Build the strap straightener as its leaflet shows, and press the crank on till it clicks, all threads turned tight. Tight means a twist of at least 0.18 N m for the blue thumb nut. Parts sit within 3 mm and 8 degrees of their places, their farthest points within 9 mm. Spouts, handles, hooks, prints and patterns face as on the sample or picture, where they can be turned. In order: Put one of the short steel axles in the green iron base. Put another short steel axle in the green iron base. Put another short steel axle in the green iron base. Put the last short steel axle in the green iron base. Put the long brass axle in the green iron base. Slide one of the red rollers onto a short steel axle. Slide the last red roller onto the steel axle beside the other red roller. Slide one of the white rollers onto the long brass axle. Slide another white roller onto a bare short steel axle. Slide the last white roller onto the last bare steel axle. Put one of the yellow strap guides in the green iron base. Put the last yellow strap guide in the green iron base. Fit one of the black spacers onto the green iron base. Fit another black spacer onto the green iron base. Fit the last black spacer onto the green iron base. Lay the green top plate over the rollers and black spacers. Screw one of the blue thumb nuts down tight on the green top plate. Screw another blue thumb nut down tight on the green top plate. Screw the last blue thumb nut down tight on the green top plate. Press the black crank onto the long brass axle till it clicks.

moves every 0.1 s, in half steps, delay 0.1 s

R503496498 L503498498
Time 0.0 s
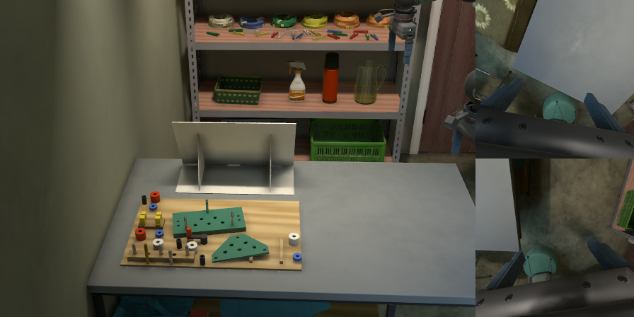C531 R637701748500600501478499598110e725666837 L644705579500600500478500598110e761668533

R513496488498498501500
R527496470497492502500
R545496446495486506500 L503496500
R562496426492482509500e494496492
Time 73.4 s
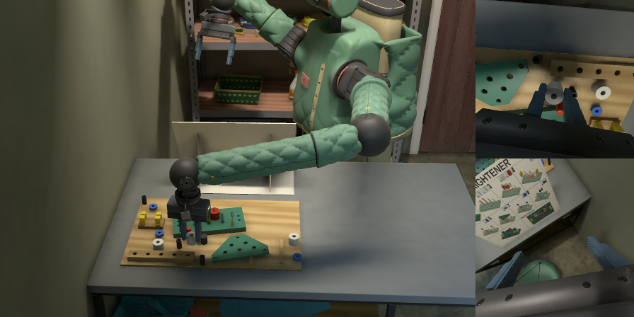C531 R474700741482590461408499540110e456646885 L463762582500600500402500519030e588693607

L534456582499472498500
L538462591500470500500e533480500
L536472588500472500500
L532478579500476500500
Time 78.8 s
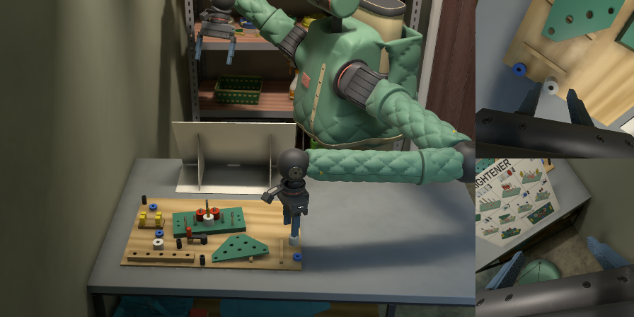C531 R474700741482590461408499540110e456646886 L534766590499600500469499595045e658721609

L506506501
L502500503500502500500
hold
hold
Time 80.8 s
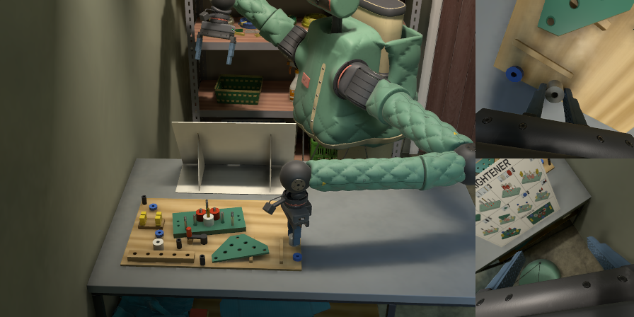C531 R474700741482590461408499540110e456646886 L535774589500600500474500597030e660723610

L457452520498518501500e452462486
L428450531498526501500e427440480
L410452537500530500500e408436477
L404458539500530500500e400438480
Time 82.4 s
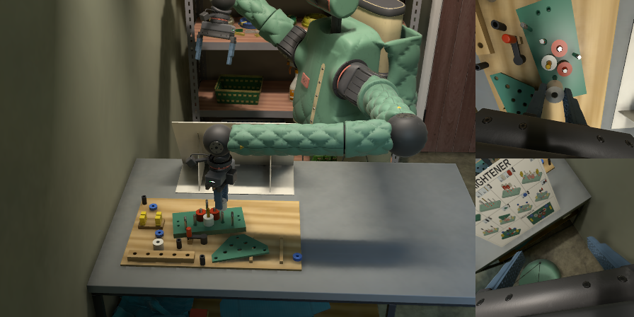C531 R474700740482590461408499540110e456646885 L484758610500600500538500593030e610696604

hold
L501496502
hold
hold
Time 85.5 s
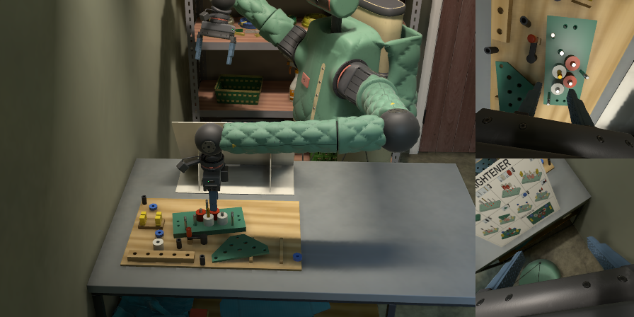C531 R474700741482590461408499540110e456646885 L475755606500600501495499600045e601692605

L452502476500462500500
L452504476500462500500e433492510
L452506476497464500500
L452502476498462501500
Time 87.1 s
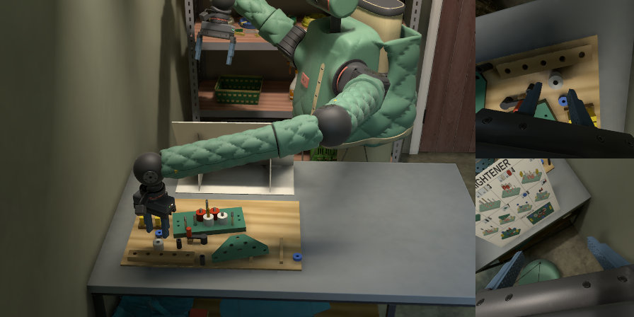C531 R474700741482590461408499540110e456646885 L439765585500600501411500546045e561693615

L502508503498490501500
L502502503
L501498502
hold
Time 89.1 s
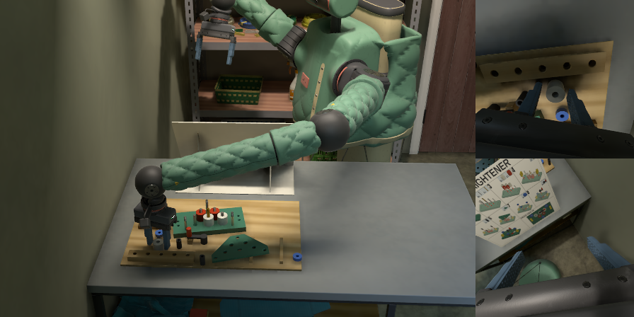C531 R474700741482590461408499540110e456646885 L438774585500600500408500539045e561696614

hold
hold
L505492504
L512474509500504500497
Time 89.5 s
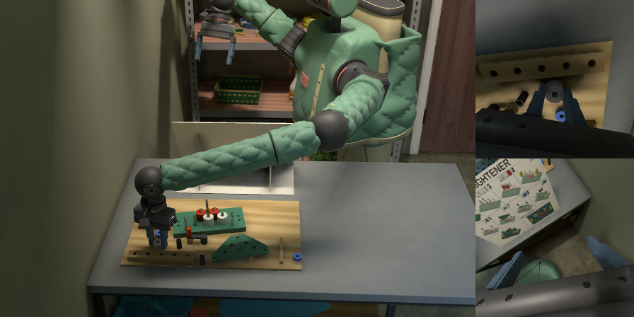C531 R474700741482590461408499540110e456646885 L438774585500600500408500539030e561696614

L522450519500510500497e508482501
L539430538500516500497e532468496
L557418552500518500497e553466490
L567414560500520500497e562468489
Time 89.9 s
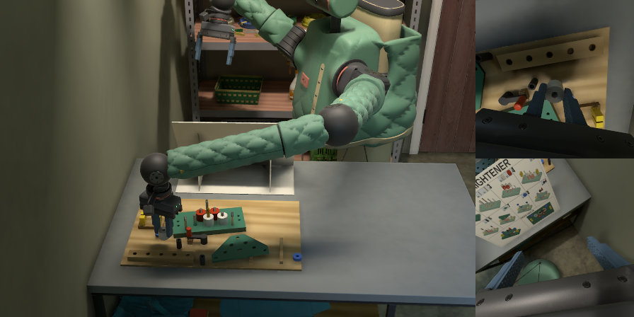C531 R474700741482590461408499540110e456646885 L444764590500600500411500546030e566691613

L569416558500522500497e560474490
L566422558500522500497e557476492
L562430556502522499497e551480494
L549458546500518497497
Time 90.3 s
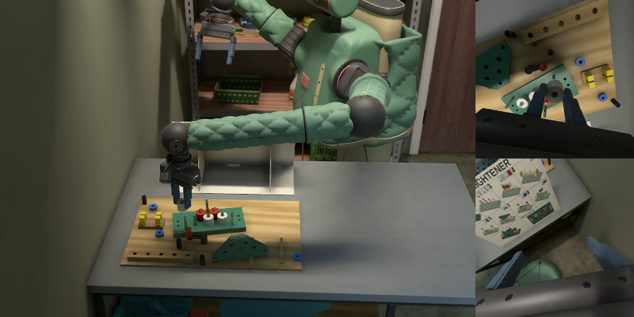C531 R474700741482590461408499540110e456646885 L458748602499600500419500559030e583684610

L533494530500512497497
L516538515502512499497
L506564505500514500500
L501560502500512500500
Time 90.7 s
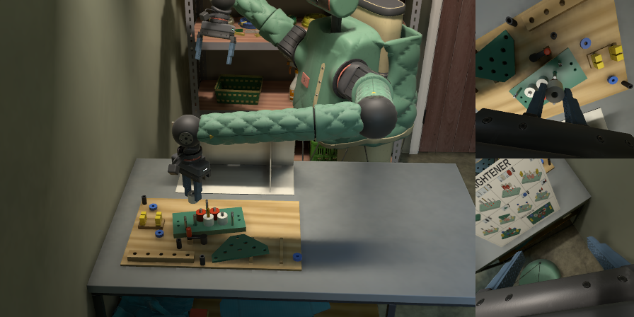C531 R474700741482590461408499540110e456646885 L463750607500600500426500567030e590684609

L501538504500508500500e482514499
L501516504
L501506504498502501500
hold
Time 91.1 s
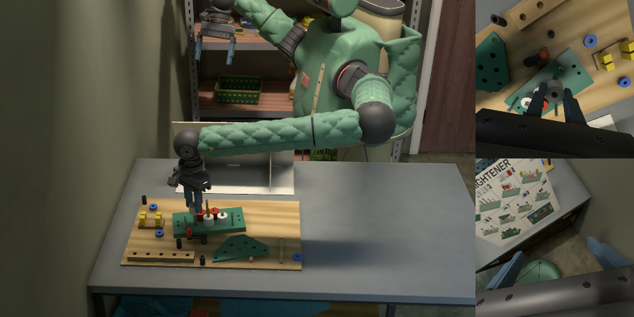C531 R474700741482590461408499540110e456646885 L463758607500600500429500571030e589688608

hold
hold
hold
L502500503
L501506504
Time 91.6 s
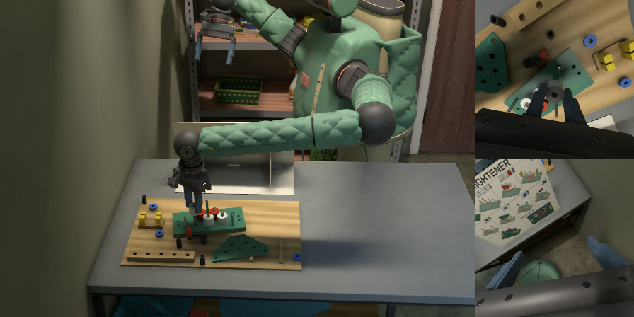C531 R474700741482590461408499540110e456646885 L463759607500600500429500571030e590688608

L500514503
L501520502
L501536502
L501546502e482518499
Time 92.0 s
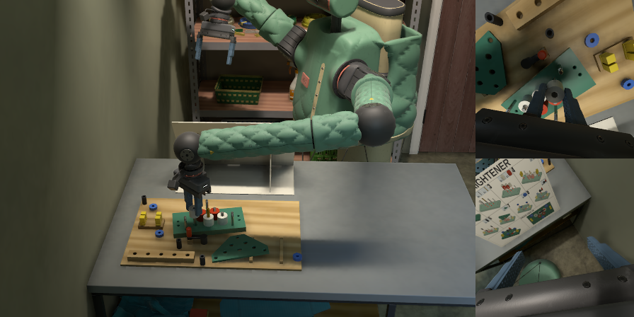C531 R474700741482590461408499540110e456646885 L463762607500600500429500571030e589689607

L501538502
L502518503
L501504504
hold
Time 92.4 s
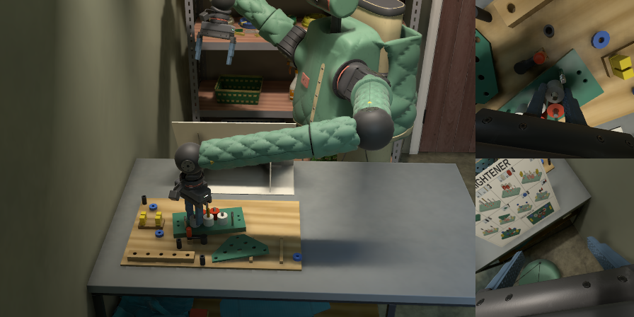C531 R474700741482590461408499540110e456646885 L463770607500600500429500571030e588692607

hold
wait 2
L501498502500500500510
L501498502500500500504
L501494502
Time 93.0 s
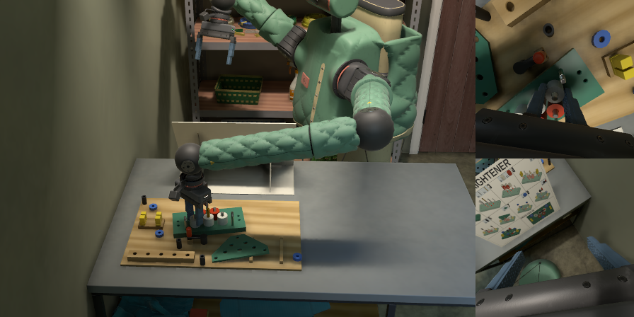C531 R474700741482590461408499540110e456646885 L463770607500600500430500571032e588692607

L501474502500502500500
L500450503500506500500
L500434503500516500500e490482507
L497436502500526500515e486482508
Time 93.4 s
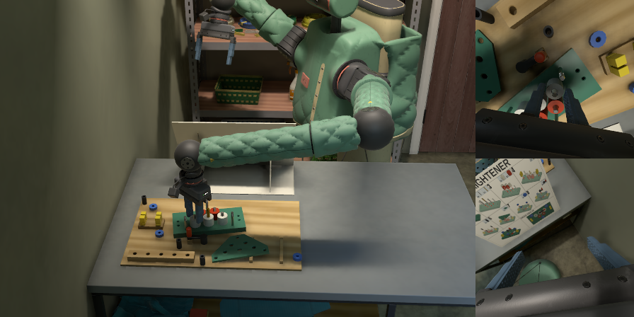C531 R474700740482590461408499540110e456646885 L463766607500600500431500572034e589691607

L475452506500530500500
L453476510500532500500
L434494515500534500500
L428504514500536500500e413504520
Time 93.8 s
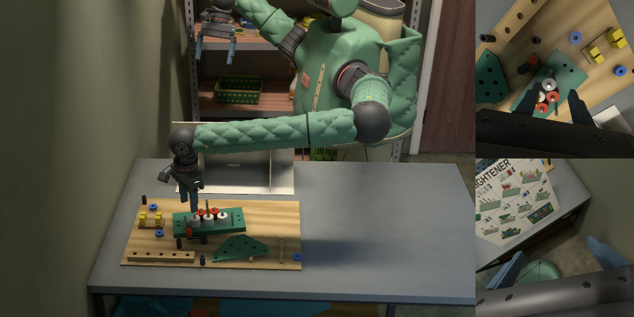C531 R474700741482590461408499540110e456646885 L457757608500600500449500586049e581688610

L425508514498538501500e410508523
L425508514498538501500e409512525
L428510514498538501500e412520526
L424510515498538501500e407522529
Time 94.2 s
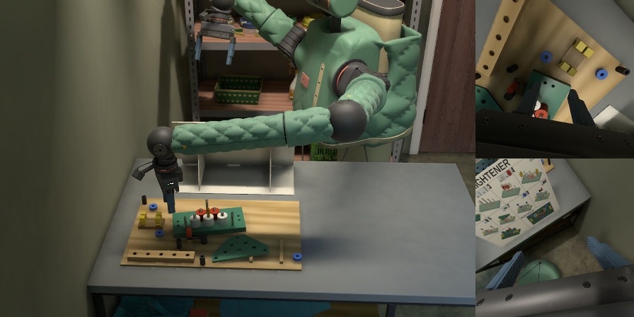C531 R474700741482590461408499540110e456646885 L443759610500600500471500596049e569688613

L430512513500536500500e413524530
L432514513500534500500e417524532
L454514509498526501500
L473510508498516501500
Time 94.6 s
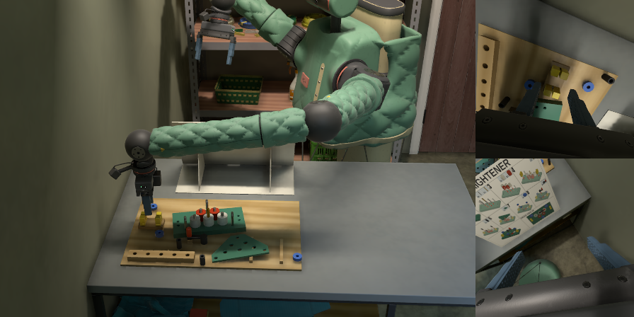C531 R474700741482590461408499540110e456645885 L428762612501600500497500600049e554691618

L491506504498508501500
L497502502500504500500
L501500502
hold
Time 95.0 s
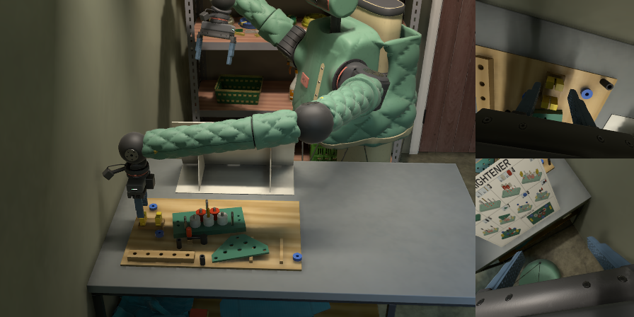C531 R474700741482590461408499540110e456645885 L424764613500600500505500600049e550693620

hold
hold
L501512502
L501528502
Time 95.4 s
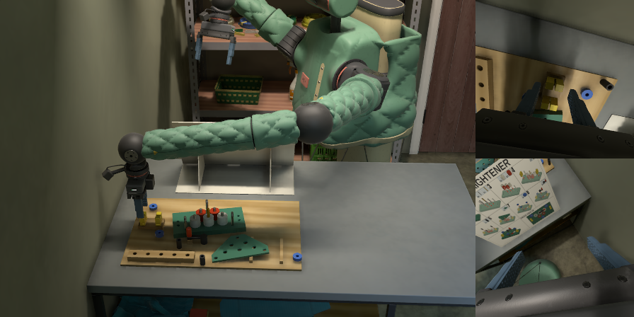C531 R474700741482590461408499540110e456645885 L424765613500600500505500600049e550693620

L501532502
L501522502
L501510502
L502504503
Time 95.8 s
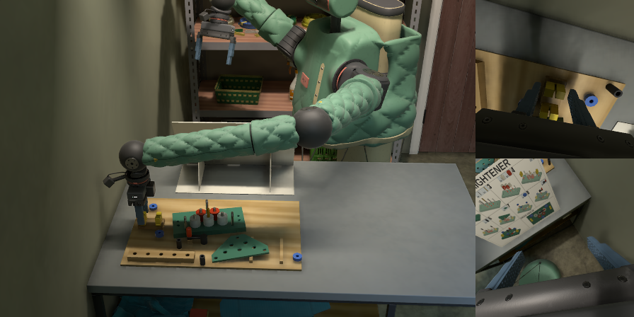C531 R474700741482590461408499540110e456645885 L424771613501600500505500600049e550696619

hold
L501498502498502501480
hold
L501496502500500500500
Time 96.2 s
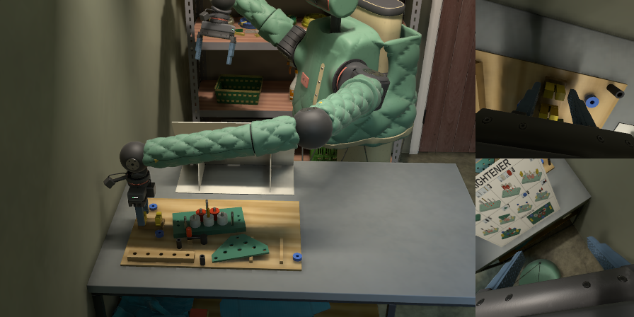C531 R474700741482590461408499540110e456645885 L424772613500600500506500600033e550697619

hold
L502484503e484498509
L501462502500498500500e484488512
L504444502500496500500
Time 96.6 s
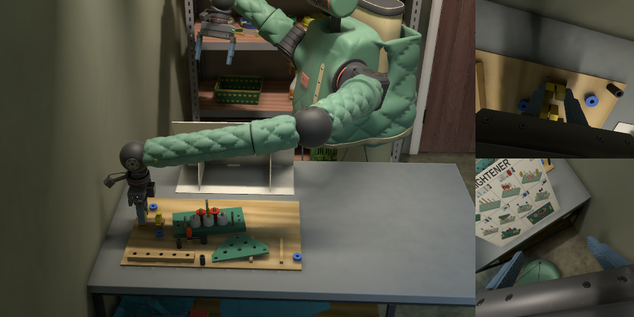C531 R474700741482590461408499540110e456645885 L424769613500600500505500600033e550695619

L510440503500494500500
L529450498500492500500
L561464492500488500500
L590484487500486500500e570492470
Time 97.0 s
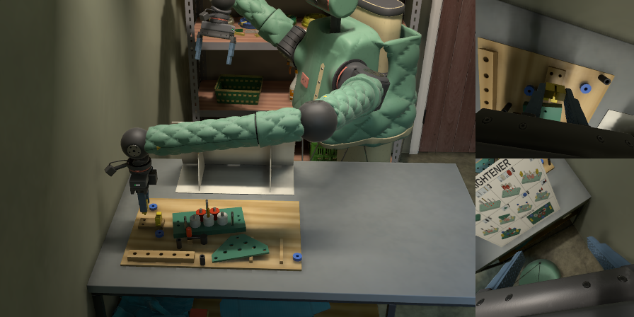C531 R474700741482590461408499540110e456646885 L430759612500600500499500600033e557691617

L606494485500486500500e585496466
L594504489500488500500e574504472
L571520492500488500500
L540526497502492499500
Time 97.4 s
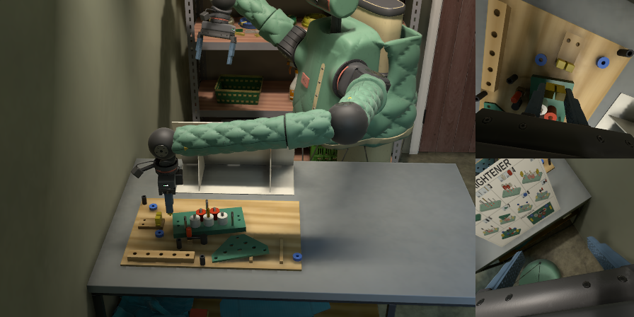C531 R475700741482590461408499540110e456646885 L447760610499600500491500600033e572689612

L514526499502494499500
L504518502
L501510502
L502502503
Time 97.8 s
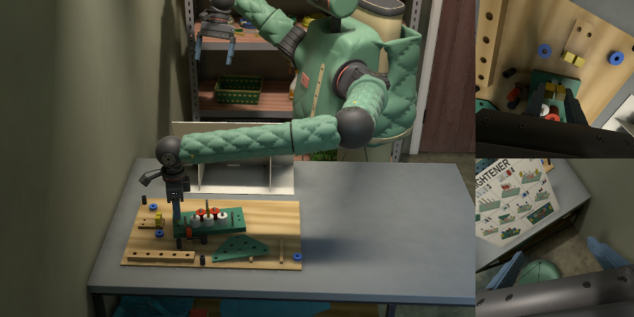C531 R474700741482590461408499540110e456646885 L450766609500600500488500599033e576692610

hold
L501496502
hold
hold
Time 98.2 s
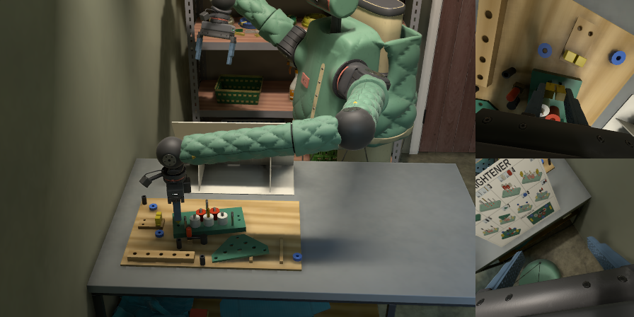C531 R474700741482590461408499540110e456646885 L450766609500600500488500599033e576693609

hold
L501500504500498500500
L501506504
L500514503
L501516502
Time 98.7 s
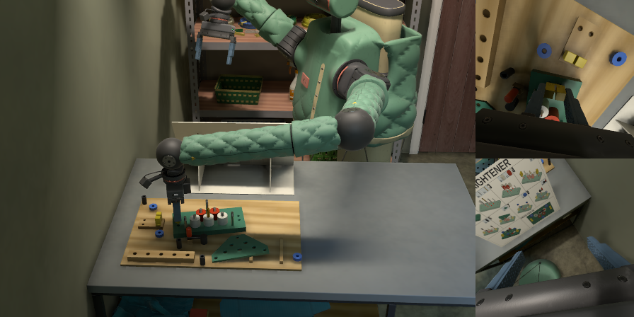C531 R474700741482590461408499540110e456646885 L450767609500600501487499599033e576693609

L501512502
L501510502e482506503
Le484500505
hold
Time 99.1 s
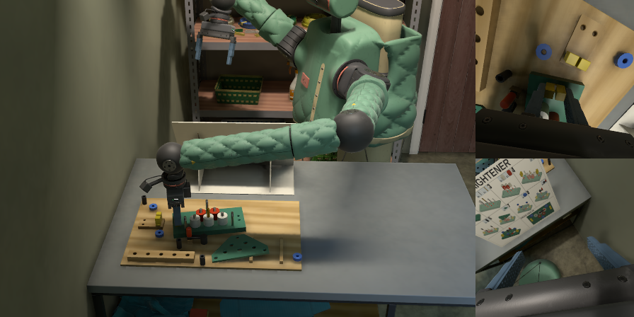C531 R474700741482590461408499540110e456646885 L450770609500600500487500599033e576694609

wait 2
L502498503500500500510
L502498503500500500504
L501488502
L501468502
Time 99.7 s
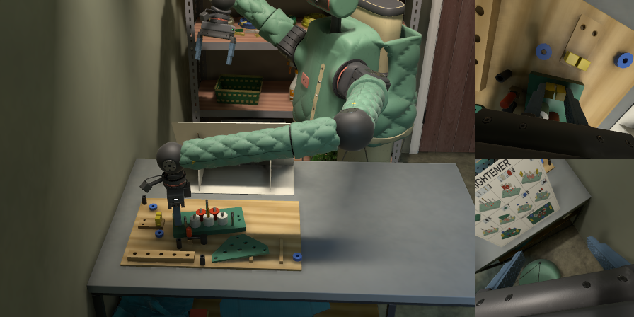C531 R474700741482590461408499540110e456646885 L450770609500600500487500599039e576693609

L494444505498502501500
L483430508498510501500
L464440512499516498512e450484520
L442464516499518498500e423490528
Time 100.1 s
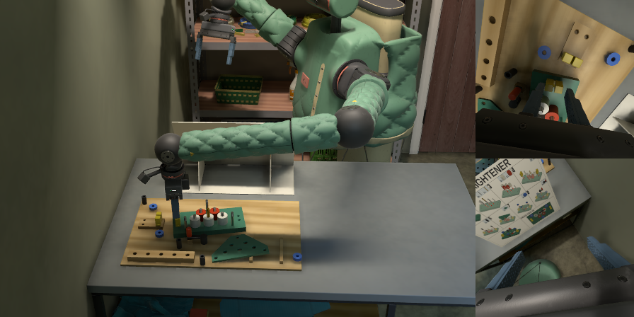C531 R474700741482590461408499540110e456646885 L449762609499600500489500599037e575691610

L436496518500516500500e418504527
L450524513500514500500e434520519
L472532506500512500500e454524512
L490524503498508501500e472520506
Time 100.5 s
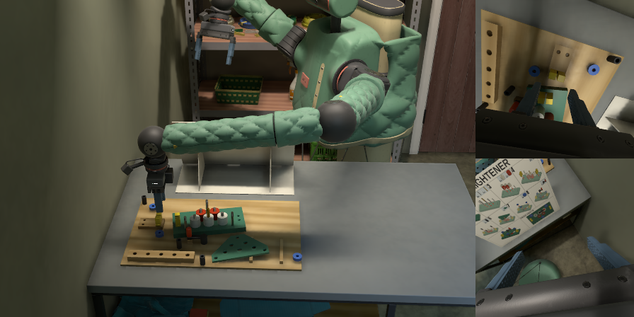C531 R474700741482590461408499540110e456646885 L437760612500600500501500600049e564690614

L498514504498504501500e481514504
L501506504500502500500
L501502504500502500500
hold
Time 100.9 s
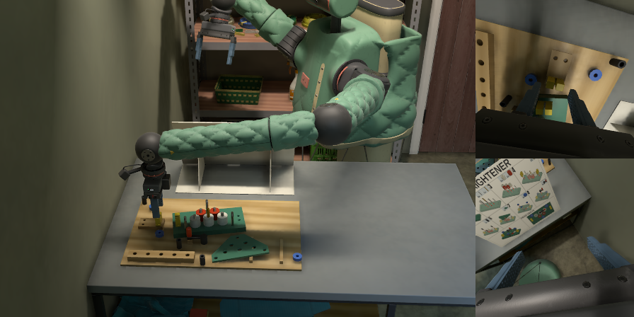C531 R474700741482590461408499540110e456646885 L436764612500600500505500600049e562692615

hold
hold
L501512502
L501528502
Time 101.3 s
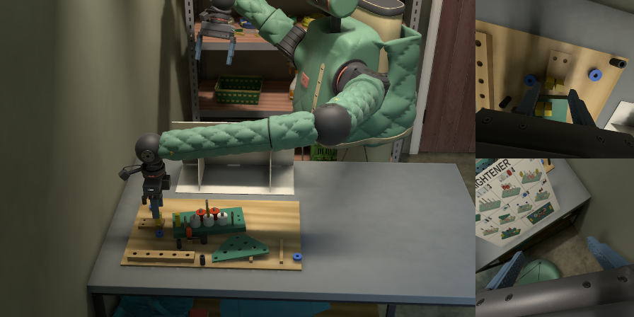C531 R474700741482590461408499540110e456646885 L436765612500600500506500600049e562692615

L501532502
L501522502
L501512502
hold
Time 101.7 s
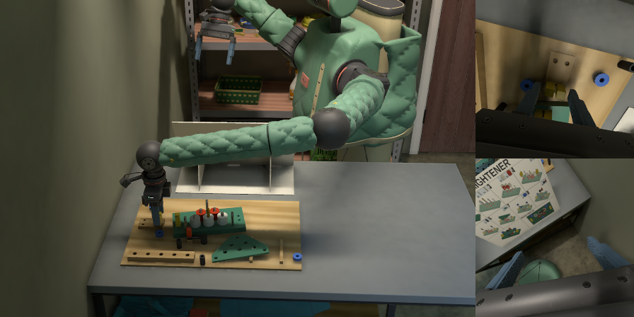C531 R474700741482590461408499540110e456646885 L436771612500600500506500600049e561695614

L501498504
L501496504500500500481
hold
hold
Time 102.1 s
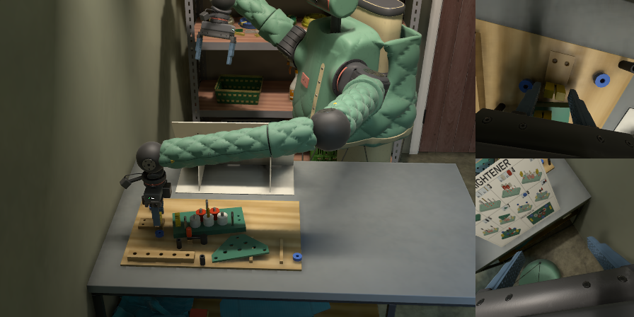C531 R474700741482590461408499540110e456646885 L436772612500600500506500600042e561695614

L501496502
L501492502
L501472502500500500496
L504450502e489484508
L512436503500498500500e502478506
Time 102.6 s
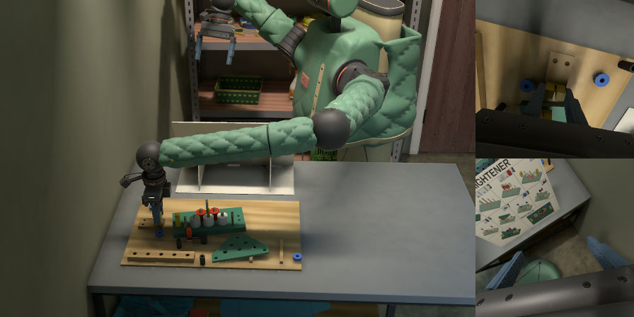C531 R474700741482590461408499540110e456646885 L436770612500600500506500600033e561695614

L529438506500496500500e517480500
L564448505500494500500e549486486
L596456505500494500500e578488477
L612460506500494500500e595494474
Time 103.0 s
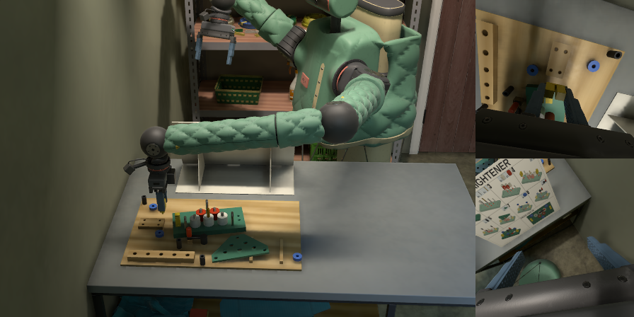C531 R474700741482590461408499540110e456645885 L442759613500600500503500600033e569689613

L615464507500492500500e598500477
L615464507502492499500e597504480
L616466508500492497500e600510483
L616464508500492497500e599514486
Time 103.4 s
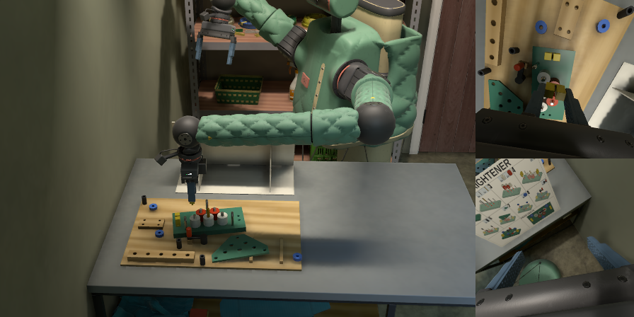C531 R474700741482590461408499540110e456646885 L468751614499600500498500600033e598688607

L616466508502492499500e599522489
L608474507502494499500e594522492
L590490507500494500500e572524496
L556518505
